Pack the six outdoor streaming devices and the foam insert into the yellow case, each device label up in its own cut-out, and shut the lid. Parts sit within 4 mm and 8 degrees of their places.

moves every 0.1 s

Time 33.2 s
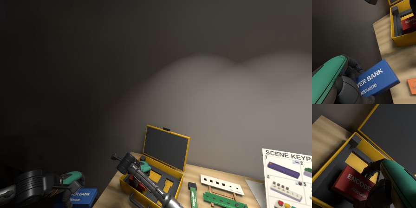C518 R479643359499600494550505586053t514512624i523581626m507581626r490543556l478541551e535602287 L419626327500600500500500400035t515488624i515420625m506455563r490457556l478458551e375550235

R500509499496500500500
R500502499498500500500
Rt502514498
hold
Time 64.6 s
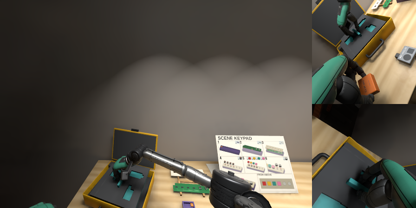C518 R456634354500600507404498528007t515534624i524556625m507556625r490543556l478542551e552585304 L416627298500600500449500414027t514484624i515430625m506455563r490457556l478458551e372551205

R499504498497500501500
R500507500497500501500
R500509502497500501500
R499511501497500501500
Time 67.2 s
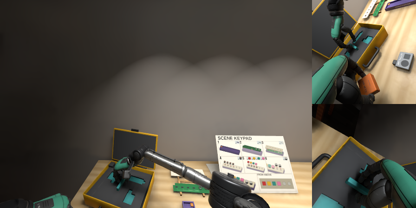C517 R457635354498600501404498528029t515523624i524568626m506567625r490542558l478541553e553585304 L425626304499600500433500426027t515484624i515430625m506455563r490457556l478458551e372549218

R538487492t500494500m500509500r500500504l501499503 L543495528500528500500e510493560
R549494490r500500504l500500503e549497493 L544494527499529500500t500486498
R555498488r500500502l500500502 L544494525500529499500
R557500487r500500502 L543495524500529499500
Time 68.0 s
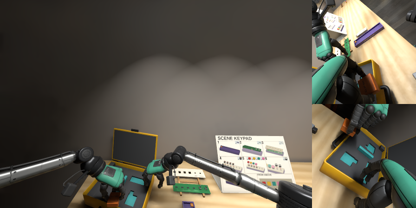C517 R500631344498600502404498528044t515517624i524576625m506576625r490541565l479540559e594581291 L461626327500600499400500500027t515484624i515430625m506455563r490457556l478458551e392554264

R551501489r500500501 L534515525501521499500e547515538
R539500491 L525512519500515500500
R526499494 L515507513501509500500
R512500497 L506504506501504500500
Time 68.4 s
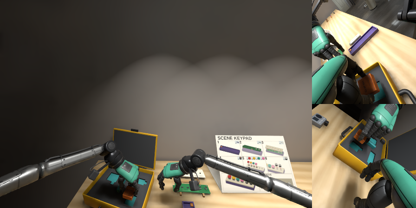C518 R517631340498600502404498528044t515517624i524576625m507576625r490541566l479540559e606574282 L472631335500600500403500523027t515484624i515430625m506455563r490457556l478458551e409559276

hold
hold
Lt499486498
hold
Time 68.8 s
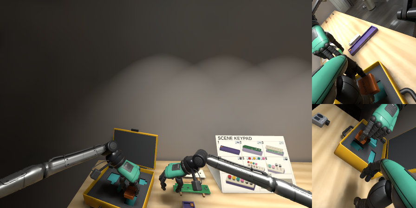C518 R518632340499600501404498528044t515517624i524576625m507576625r490541566l479540559e607574282 L473631336500600500403500524027t515484624i515430625m506455563r490457556l478458551e410559277

hold
L499505501
L499511502501500500500
L499517502503500501500
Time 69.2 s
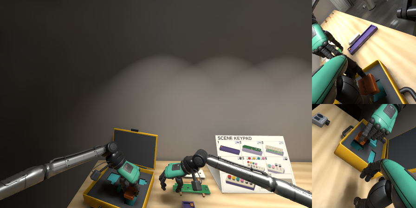C517 R518632340499600501404498528044t515517624i524576625m506576625r490541566l479540559e606574282 L472634336500600500403500524026t513484624i515430625m506455563r490457556l478458551e410561277

L499519502506500503500
L500516500507500504500
L501510499506500503500
hold
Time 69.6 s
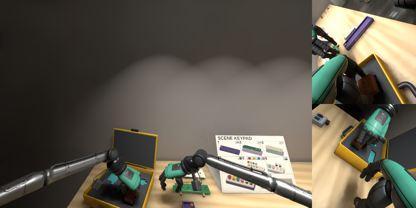C518 R518632340499600501404498528044t515517624i524576625m507576625r490541566l479540559e606574282 L472640337495600509403493524026t513484624i515430625m506455563r490457556l478458551e410562276

L500501500
hold
Lt502486498
hold
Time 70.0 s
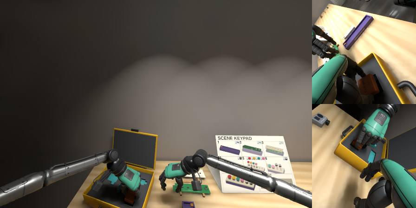C518 R518632340499600501404498528044t515517624i524576625m507576625r490541566l479540559e606574282 L472641337495599509403493524026t513484624i515430625m506455563r490457556l478458551e410563276

L500500499
L499501499501499500500
L498503500
L498504500500499500500
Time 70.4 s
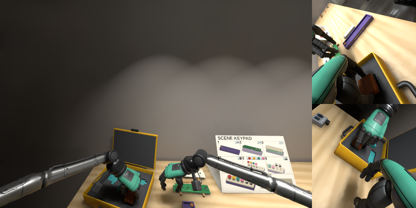C517 R518632340499600501404498528044t515517624i524576625m507576625r490541566l479540559e606574282 L472641337495599510403493523027t514484624i515430625m506455563r490457556l478458551e409563276

L500503499500499500500
L501502499
L501502499
L500502499498500499500e503499502
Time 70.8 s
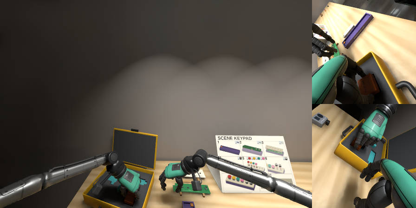C518 R518632340499600501404498528044t515517624i524576625m507576625r490541566l479540559e606574282 L472643337495599510403493522027t514484624i515430625m506455563r490457556l478458551e409564276

L499502500495500497500
L499502502493500496500
L500503502494500496500
L500502501495500497500
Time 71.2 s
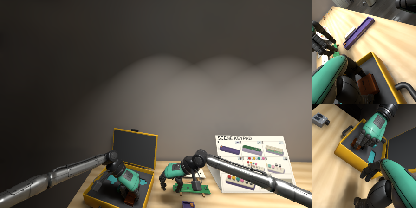C518 R518632340499600501404498528044t515517624i524576625m507576625r490541566l479540559e606574282 L472644337500600502403500522027t514484624i515430625m506455563r490457556l478458551e412566277

hold
hold
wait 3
L499501500
hold
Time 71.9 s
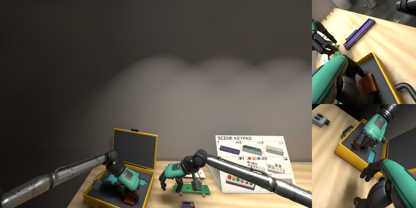C517 R518632340499600501404498528044t515517624i524576625m507576625r490541566l479540559e606574282 L472644337501600500403501522026t514484624i515430625m506455563r490457556l478458551e413567277

hold
hold
R507501496500499500500 L500501500t500493499i501507499
R516503491500498500500 L500502500t499500500i500501500
R529506485500496499500 Lt500501500i500499500
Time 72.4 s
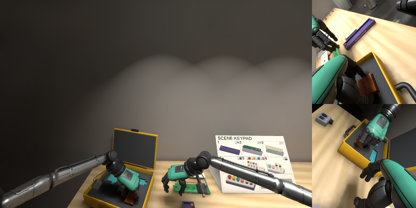C517 R522633338499600501403498526044t515517624i524576625m507576625r490541566l479540559e609572280 L472644337501600500403501522028t514485624i515430625m506455563r490457556l478458551e414567277

R539508480499494499500 L500501500t500501500i500498500
R546509477499493500500 L500498500t500502500i500498500
R548509476499493500500 L500493500t500503500i500497500
R548510476499493499500 L499484499500501500500t500508500i500489500m500501504r500501504l501502502
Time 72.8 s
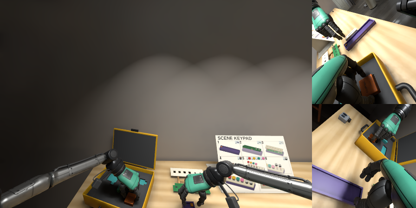C518 R542636328499600501401499516044t515517624i524576625m507576625r490541566l479540559e618560270 L472642337501600500403501522032t514488624i514426625m506455563r490457556l478458551e413566277

R547511476499493499500 L498476496500503500500t501511500i500484500m500502507l500501503
R540516479499494499500 L494473489500508500500t501511500i501485500m500502507r500503504l500502506
R531521484499495499500 L491475481500514500500t501506500m500500506r500501505e487484497
R518521491 L486480472500522500500t500501500m500500504r500501505l500500503
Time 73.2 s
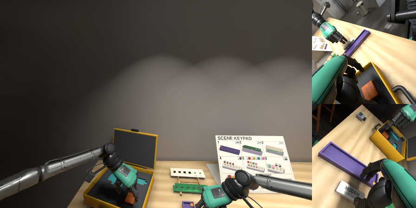C517 R557644320500600500400500508044t515517624i524576625m507576625r490541566l479540559e621550264 L469632331501600500407501537051t515499624i515409626m506457572r490460562l478461557e408561276

R508517496 L484486466499527500500t500499500i500499500m500500503r500500504l501500502
R502510498 L484494464499530500500
L487502465499530501500e494497496
L492511468499530501500r500500501l500500501e501500501
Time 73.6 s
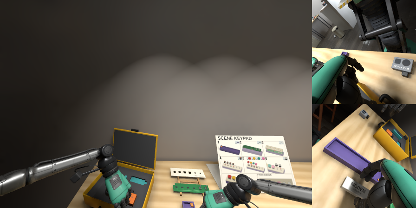C517 R558647319500600500400500508044t515517624i524576625m507576625r490541566l479540559e621552264 L463630316500600500431500572050t515498624i515409626m506457574r490460565l479461559e403558273

L496518470499531501500e505504503
L496521471499531500500e505506502
L493518471499530500500e502505500
L487513470500530501500e497499498
